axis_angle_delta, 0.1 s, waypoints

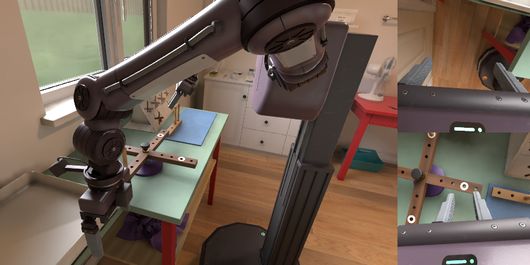R 454 -121 226, 49 11 -86, 21 -98 0, 32. L 424 464 155, 0 0 -100, 0 -100 0, 110. Base. Camera 212 782 568, 11 -89 -45, -98 -16 7

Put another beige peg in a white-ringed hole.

right position: -1.7 -12.4 -0.9; rotation: 0.01 0.00 -1.00 10.3
left position: 0.0 0.0 0.0; rotation: 0.79 -0.60 -0.12 0.2
base: 0.0 -0.1 0.0
